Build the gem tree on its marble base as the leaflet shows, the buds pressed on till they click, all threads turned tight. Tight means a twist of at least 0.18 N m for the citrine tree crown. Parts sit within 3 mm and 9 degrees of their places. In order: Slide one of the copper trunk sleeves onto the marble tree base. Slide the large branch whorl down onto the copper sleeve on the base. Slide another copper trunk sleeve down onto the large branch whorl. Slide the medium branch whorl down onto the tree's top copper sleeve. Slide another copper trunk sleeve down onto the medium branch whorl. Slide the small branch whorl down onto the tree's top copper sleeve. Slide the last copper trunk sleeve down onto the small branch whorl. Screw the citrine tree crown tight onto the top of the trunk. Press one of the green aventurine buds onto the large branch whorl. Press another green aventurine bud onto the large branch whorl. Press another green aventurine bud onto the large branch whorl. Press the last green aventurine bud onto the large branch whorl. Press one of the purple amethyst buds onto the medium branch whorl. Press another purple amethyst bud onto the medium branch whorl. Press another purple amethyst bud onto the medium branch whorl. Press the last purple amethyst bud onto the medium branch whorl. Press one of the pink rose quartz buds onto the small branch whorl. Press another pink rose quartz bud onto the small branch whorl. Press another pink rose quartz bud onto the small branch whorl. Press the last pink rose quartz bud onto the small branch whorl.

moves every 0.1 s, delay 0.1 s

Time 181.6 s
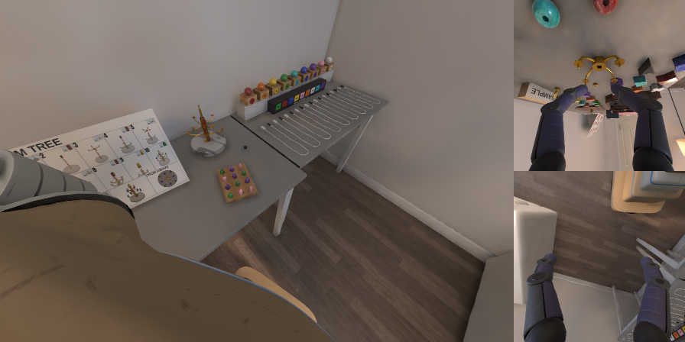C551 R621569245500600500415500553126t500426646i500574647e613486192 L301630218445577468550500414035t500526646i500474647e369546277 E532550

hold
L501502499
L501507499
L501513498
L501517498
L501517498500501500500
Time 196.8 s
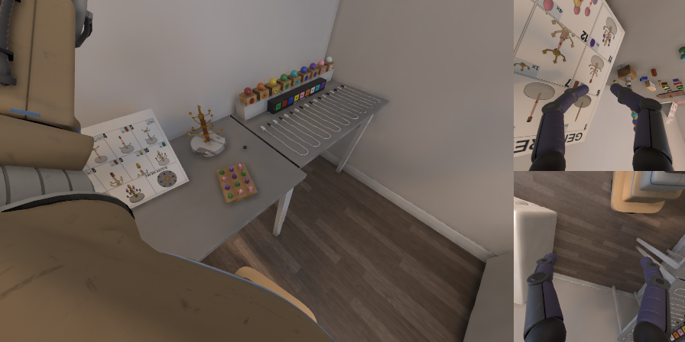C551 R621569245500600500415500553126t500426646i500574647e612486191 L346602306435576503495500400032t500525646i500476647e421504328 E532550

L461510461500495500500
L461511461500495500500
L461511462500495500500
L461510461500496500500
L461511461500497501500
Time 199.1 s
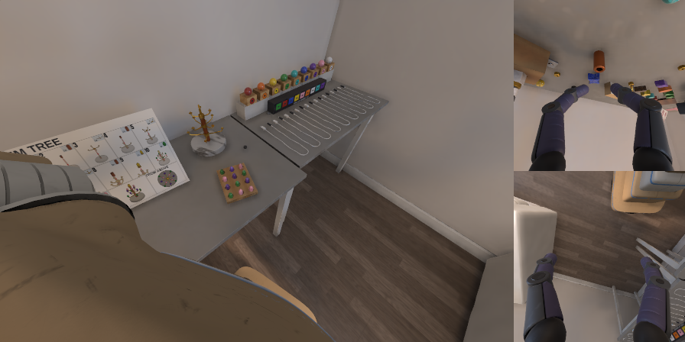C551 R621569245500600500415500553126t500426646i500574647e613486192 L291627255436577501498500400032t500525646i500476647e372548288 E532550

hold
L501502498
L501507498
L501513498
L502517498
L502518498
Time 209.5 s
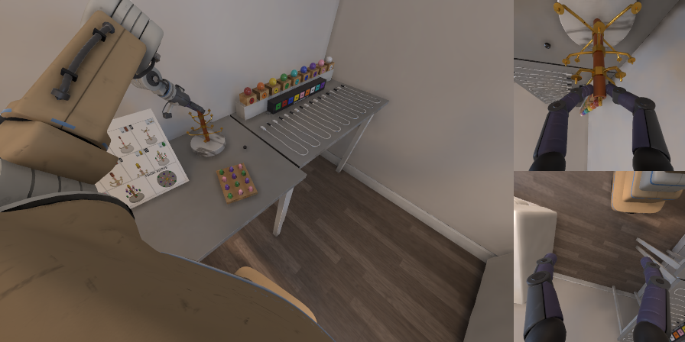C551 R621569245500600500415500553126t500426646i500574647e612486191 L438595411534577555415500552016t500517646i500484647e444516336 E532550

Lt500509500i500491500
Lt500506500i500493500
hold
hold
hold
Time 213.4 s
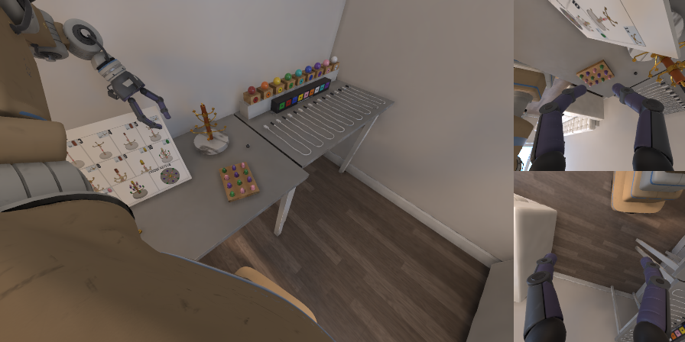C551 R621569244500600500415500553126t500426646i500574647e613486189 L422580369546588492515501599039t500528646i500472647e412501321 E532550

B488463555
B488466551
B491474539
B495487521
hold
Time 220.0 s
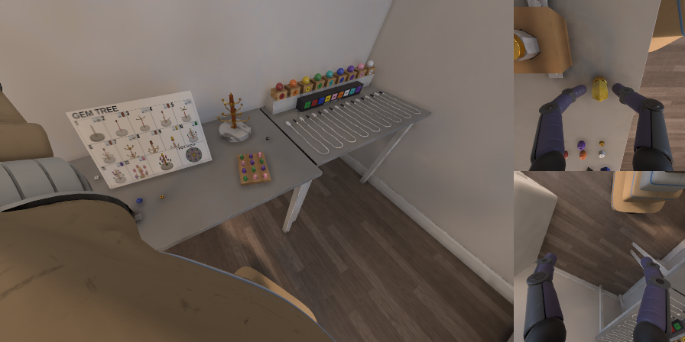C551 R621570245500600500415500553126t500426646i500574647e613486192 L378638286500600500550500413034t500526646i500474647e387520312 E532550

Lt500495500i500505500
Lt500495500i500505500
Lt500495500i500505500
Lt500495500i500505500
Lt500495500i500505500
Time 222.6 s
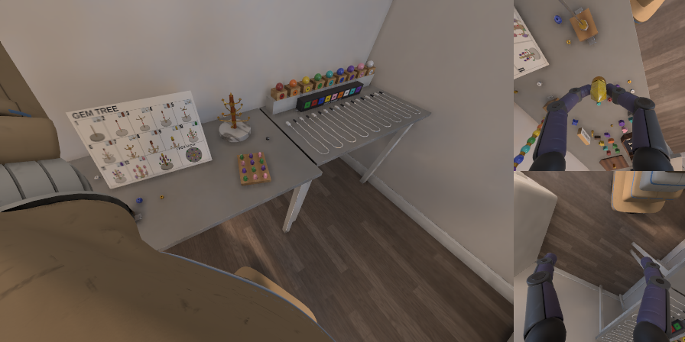C551 R621570245500600500415500553126t500426646i500574647e613486192 L357586302500600499506499400016t500515645i500483646e408494316 E532550

L518480545501508500500
L521480543500509500500
L521481538501509500500
L518483531501509500500
L513488521501507500500
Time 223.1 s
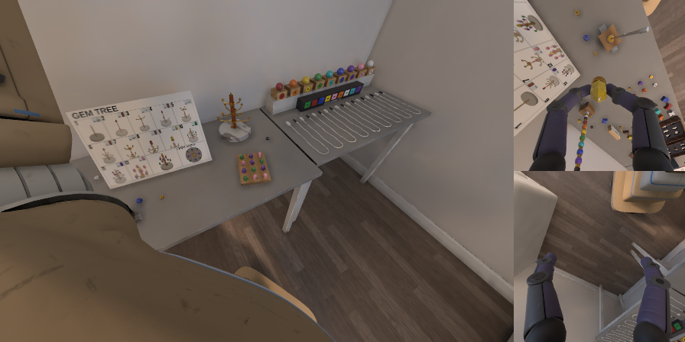C551 R621570245500600500415500553126t500426646i500574647e612486191 L367576325500600500489500401016t500515645i500483646e421489318 E532550

L508492512501505500500
L504495505
hold
hold
hold
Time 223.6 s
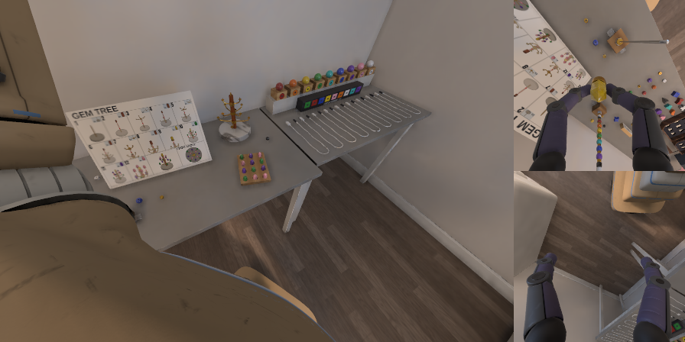C551 R621569245500600500415500553126t500426646i500574647e613486191 L370573330500600500482500402016t500515645i500483646e423489318 E532550

hold
B500500499
B500502491
B501506476
B503511460
B504514446
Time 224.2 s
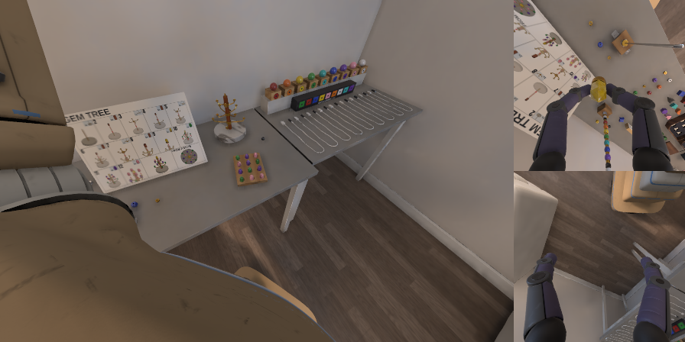C551 R621570245500600500415500553126t500426646i500574647e612486192 L370573330500600501482501402016t500515645i500483646e423489319 E532550

B504516437
B504517434
L500498498 B504516438
B503514444
B502511456
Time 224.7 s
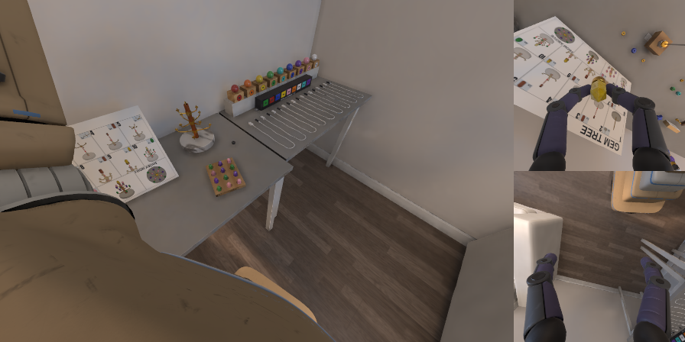C551 R621569245500600500415500553126t500426646i500574647e614486192 L371573330500600500482500402016t500515645i500483646e422489316 E532550

B502508471
B501504487
B500503487
B499506475
B498511458
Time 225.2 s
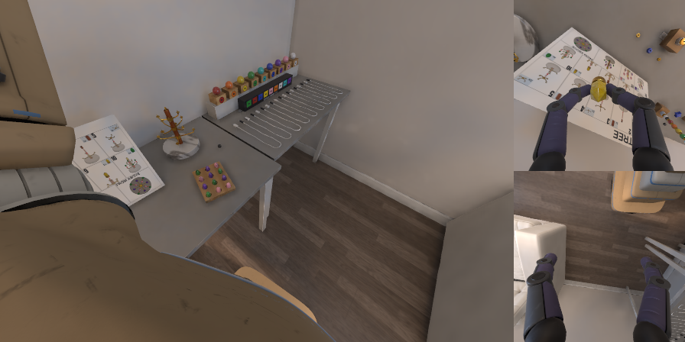C551 R621570245500600500415500553126t500426646i500574647e612486191 L370573330500600500482500402016t500515645i500483646e423489318 E532550

B498515445
B498517438
B498518433
B498517437
B498514445
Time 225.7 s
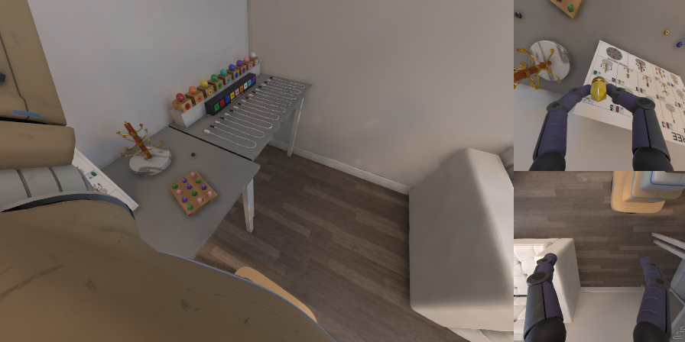C551 R621569245500600500415500553126t500426646i500574647e614486193 L371574330500600500482500402016t500515645i500483646e422489316 E532550

B498511456
B499507473
B500503490
hold
hold
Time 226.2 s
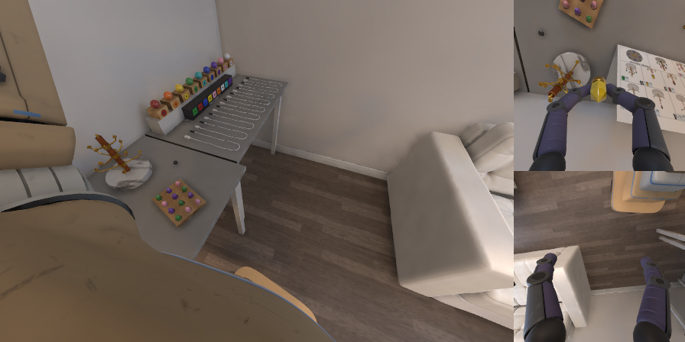C551 R621570245500600500415500553126t500426646i500574647e613486191 L371573330500600500482500402016t500515645i500483646e424489318 E532550

hold
hold
hold
hold
L499498504
L496499512
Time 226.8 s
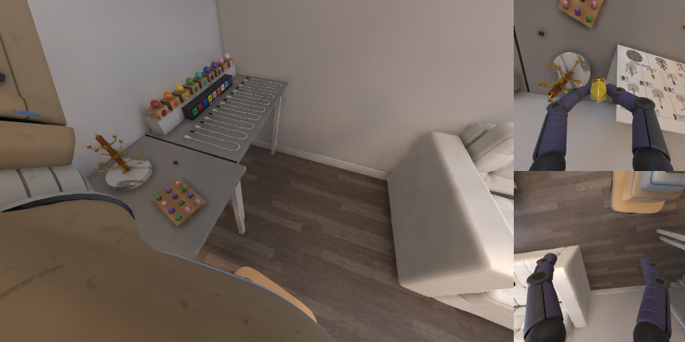C551 R621570245500600500415500553126t500426646i500574647e612486191 L370573331500600500483500402016t500515645i500483646e423489318 E532550

L492500523500501500500
L489501534
L488503542500502500500
L489506547500504500500
L491508544501503500500e472518498
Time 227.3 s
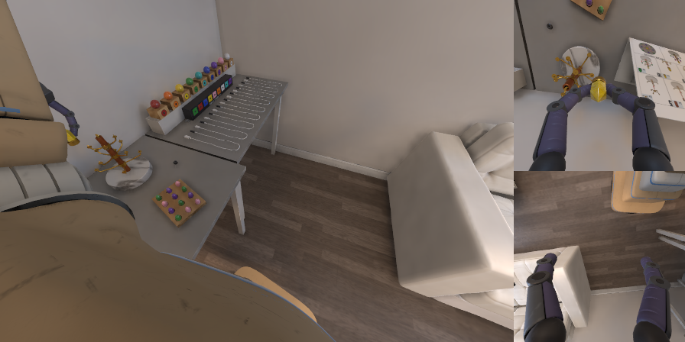C551 R621570245500600500415500553126t500426646i500574647e613486191 L365575348500600499480499402016t500515645i500483646e411495318 E532550

L494508538502502500500e477517498
L498506526e486514501
L500504516e493511503
L500502506
L500500500
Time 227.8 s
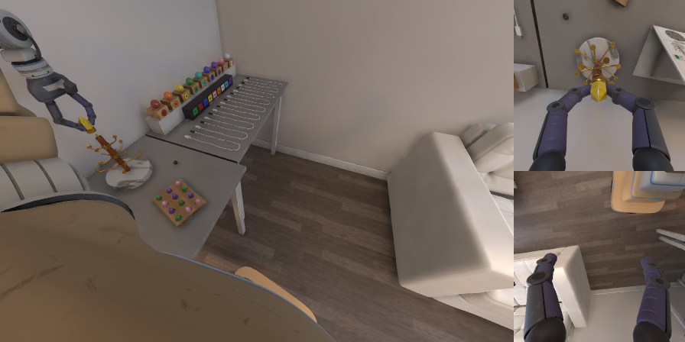C551 R621570245500600500415500553126t500426646i500574647e613487191 L363580364500600500477500403016t500515645i500483646e403501318 E532550

hold
hold
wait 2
L501497498
hold
hold
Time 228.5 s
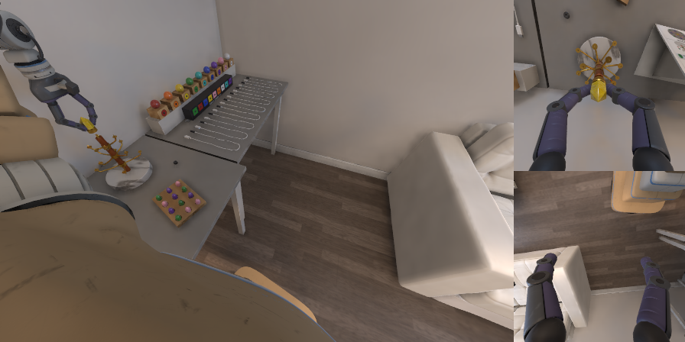C551 R621570245500600500415500553126t500426646i500574647e613486191 L363580364500600500477500403016t500515645i500483646e403501318 E532550

hold
L500500499
L499502499
L499503499
L500504499e501501501
L500505499e501501501
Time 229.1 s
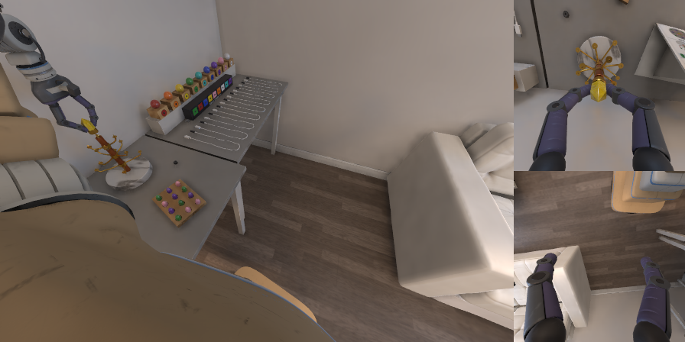C551 R621570245500600500415500553126t500426646i500574647e613486191 L363582364500600500477500403016t500515645i500483646e403502318 E532550

L501505498e501501501
L500505498e501501501
L500504498
L501502498
hold
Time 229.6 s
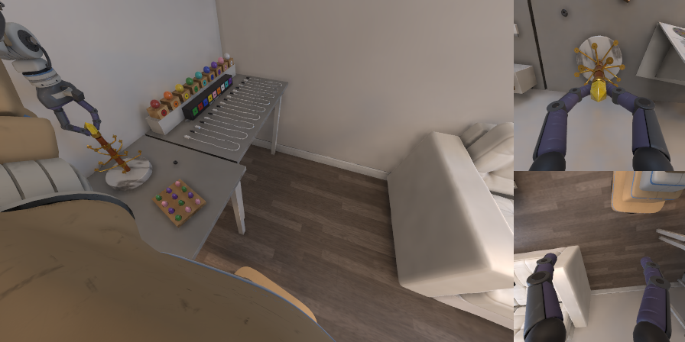C551 R621569245500600500415500553126t500426646i500574647e613486191 L363585364500600500477500403016t500515645i500483646e403502318 E532550

hold
L501499499500522500500t500474487i500539476
L500499499500545500500t500472484i500543472
L501499499500554500500t500471484
L501498499500554501500
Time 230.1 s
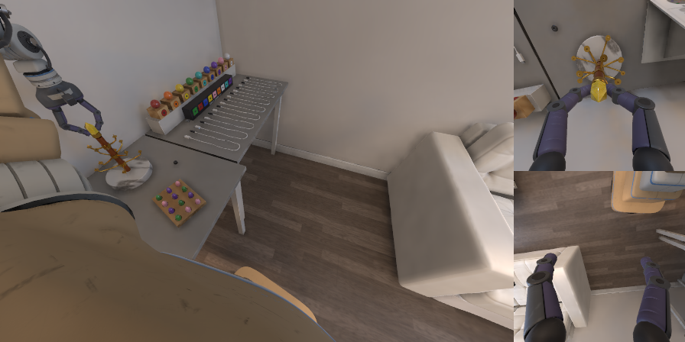C551 R621569245500600500415500553126t500426646i500574647e613486191 L363585364500600500431500427015t500515645i500484646e403505320 E532550

L501498499500553500500
L501499499500553500500
L501499499500553500500
L502499499500554500500
L502499499500554500500e495509501
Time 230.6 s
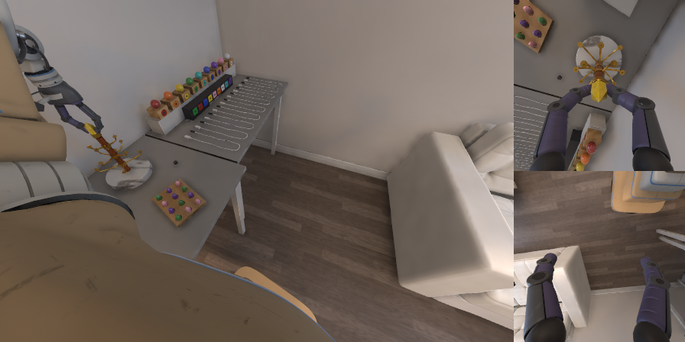C551 R621569245500600500415500553126t500426646i500574647e613486191 L363585365500600500405500530015t500516645i500484646e401510321 E532550

L502499499500552500500e498503500
L502499499500552500500e499501500
L502499499500554500500e502499501
L502499499500554500500e502499501
L503499499500553500500e501500501
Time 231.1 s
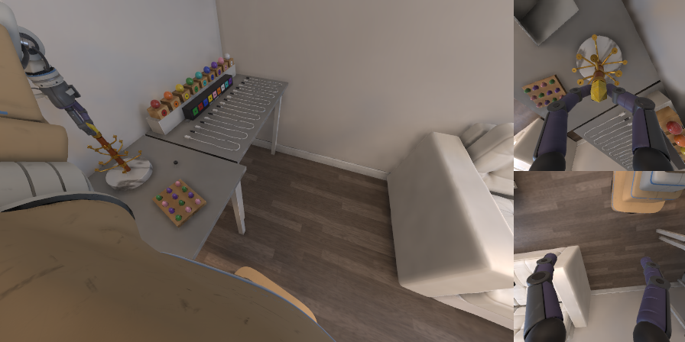C551 R621570245500600500415500553126t500426646i500574647e613487191 L363585365500600500463500593015t500515645i500484646e401511321 E532550

L503499498500554500500e501500501
L503499498500554499500e501498500
L503499498500553499500e501499500
L502499497501554500500e500501501
L502499497500554500500e501501501
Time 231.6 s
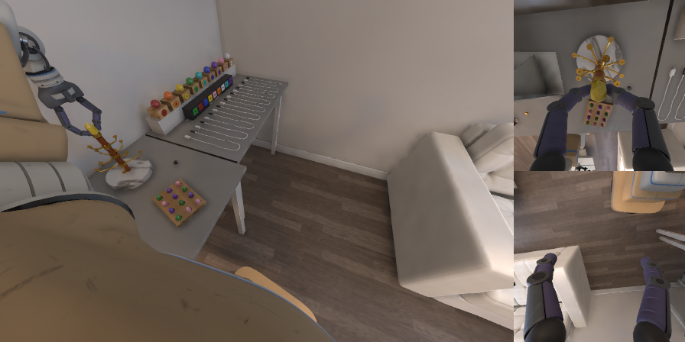C551 R621569245500600500415500553126t500426646i500574647e613487191 L363585364500600500567500575015t500515645i500484646e401511321 E532550

L502499497500554500500e500499500
L502499497500554499500e500501500
L502499497500554500500e500501501
L502499497500553500500e500501501
L501499497500553500500e499501500
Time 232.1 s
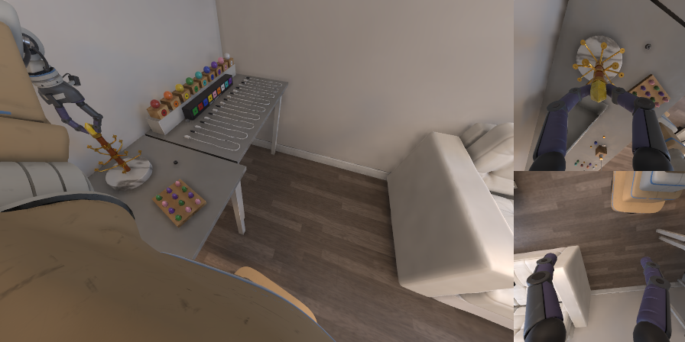C551 R621570245500600500415500553126t500426646i500574647e613487191 L363585364499600500599500483015t500515645i500483646e401510321 E532550

L501499497500552500500e498501499
L501499497500553500500e498503500
L501499498500554500500e497501499
L500499498500551500500e497502499
L501499498500531500500
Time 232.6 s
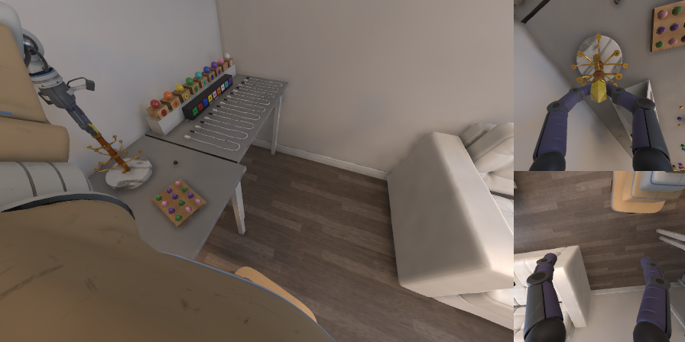C551 R621569245500600500415500553126t500426646i500574647e613486191 L363585364500600500549500413015t500515645i500484646e401511321 E532550

L501499498500511500500
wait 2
Lt500478489i500534481
Lt500492497i500513495
Lt500501500i500499500
Lt500503500i500497500
Lt500505500i500496500
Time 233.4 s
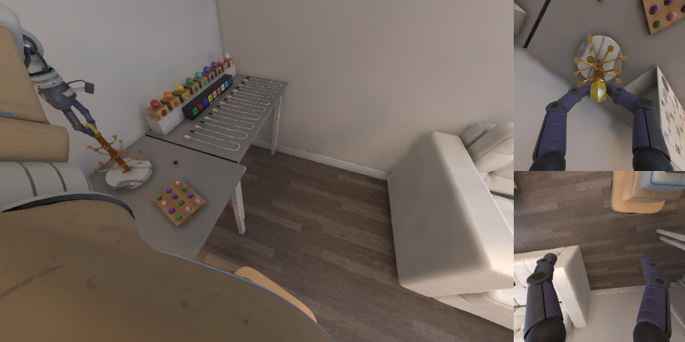C551 R621569245500600500415500553126t500426646i500574647e613486191 L363585364500600500540500408021t500518645i500480646e400511321 E532550

Lt500508500i500494500
hold
Li500497500
L500498498500496500500
L500498498500478500500
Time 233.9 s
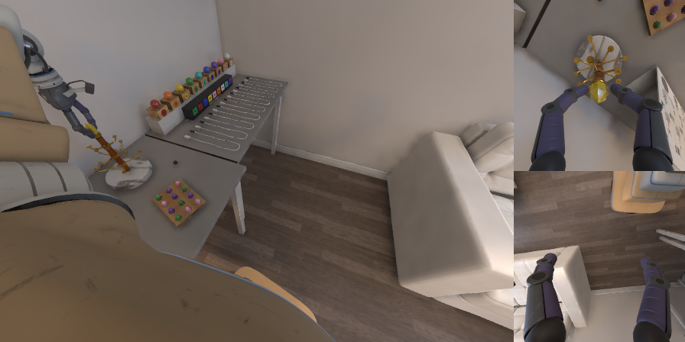C551 R621569245500600500415500553126t500426646i500574647e613486191 L363585364500600500543500410033t500525646i500475646e400511321 E532550

L501498498500460500500
L501498498500451500500
L501498499500449500500
L500498499500449500500
L500497499500449501500
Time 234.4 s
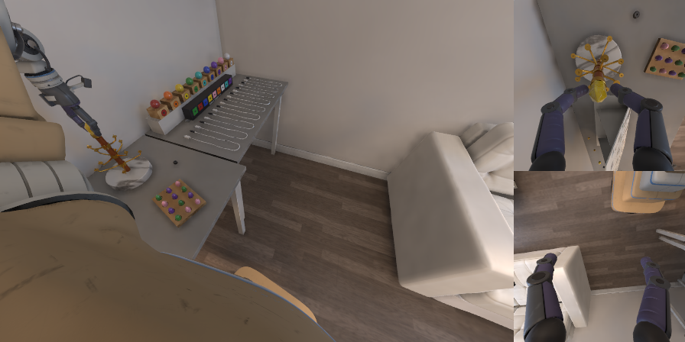C551 R621569245500600500415500553126t500426646i500574647e613486191 L363585364500600500599499484033t500525646i500475646e402506320 E532550

L500498499500449501500
L500498498501449501500
L501498499501449500500
L501498499500450500500
L500498498500449500500
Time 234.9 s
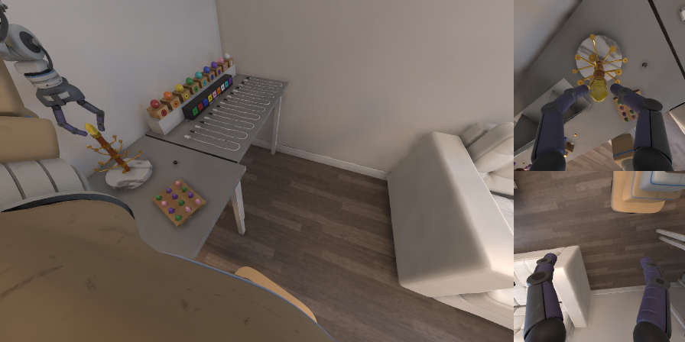C551 R621569245500600500415500553126t500426646i500574647e613486191 L363585364500600500577500564033t500525646i500475646e403502318 E532550

L500498498500449501500
L501498499500450501500
L501498499500450500500
L500497499500449500500
L500498499500449500500
